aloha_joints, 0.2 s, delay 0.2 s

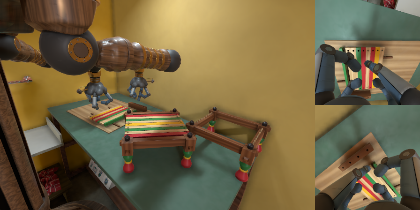R joints 12 84 -95 75 86 -81 -120, 752 66 115, 1 5 -100, -100 -6 -1, 15, tips 0 0 179, 34 0 132, 0 34 132, -34 0 132. L joints 52 78 -101 138 70 -98 39, 459 185 116, 5 12 -99, -67 74 6, 15, tips 0 0 179, 34 0 132, 0 -34 132, -34 0 132. Torso joints 303. Base. Camera -152 -632 517, 81 47 -37, 51 -86 3
[0.913, 1.362, -1.770, 2.414, 1.227, -1.712, 0.678, 0.08, 0.000, 0.000, 0.179, 0.034, 0.000, 0.132, 0.000, -0.034, 0.132, -0.034, 0.000, 0.132, 0.217, 1.465, -1.657, 1.315, 1.497, -1.411, -2.095, 0.07, 0.000, 0.000, 0.179, 0.034, 0.000, 0.132, 0.000, 0.034, 0.132, -0.034, 0.000, 0.132, 0.303, 0.000, 0.000, 0.000]

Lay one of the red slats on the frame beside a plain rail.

[0.981, 1.360, -1.901, 2.457, 1.148, -1.693, 0.999, 0.07, 0.000, 0.000, 0.179, 0.034, 0.000, 0.133, 0.000, -0.035, 0.132, -0.034, 0.000, 0.132, -0.002, 1.418, -1.654, 1.093, 1.490, -1.349, -2.265, 0.08, 0.000, 0.000, 0.179, 0.034, 0.000, 0.132, 0.000, 0.034, 0.132, -0.035, 0.000, 0.132, 0.302, 0.000, 0.000, 0.000]
